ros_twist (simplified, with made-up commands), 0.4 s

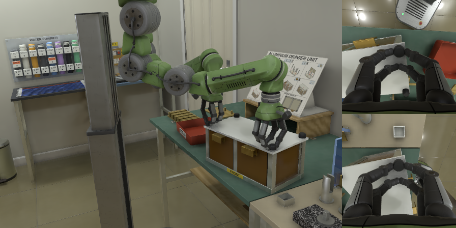R 485 -362 177, 0 1 -100, -93 -37 0, 19, tips 18 -18 145, 18 17 145, -18 5 141, -18 -6 141. L 340 -94 177, 0 0 -100, -36 93 0, 19, tips 19 17 146, 18 -18 146, -18 -6 141, -18 5 141. Base. Camera 131 -1343 621, 3 95 -30, 100 -5 -6

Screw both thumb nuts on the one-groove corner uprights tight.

right_twist: {linear: {x: 0.037, y: -0.005, z: 0.000}, angular: {x: -0.02, y: 0.00, z: -2.07}}
right_gripper: {position: 0.004}
right_thumb: {thumb_x: -0.001, thumb_y: -0.009, thumb_z: 0.008}
right_index: {index_x: 0.000, index_y: 0.012, index_z: 0.011}
right_middle: {middle_x: 0.000, middle_y: 0.013, middle_z: 0.010}
right_ring: {ring_x: 0.000, ring_y: -0.012, ring_z: 0.008}
left_twist: {linear: {x: -0.004, y: -0.036, z: 0.000}, angular: {x: 0.00, y: 0.00, z: -2.07}}
left_gripper: {position: 0.005}
left_thumb: {thumb_x: -0.002, thumb_y: 0.027, thumb_z: 0.013}
left_index: {index_x: 0.000, index_y: -0.040, index_z: 0.022}
left_middle: {middle_x: 0.000, middle_y: -0.037, middle_z: 0.020}
left_ring: {ring_x: 0.000, ring_y: 0.038, ring_z: 0.020}
cmd_vel: {linear: {x: 0.000, y: 0.000}, angular: {z: 0.000}}
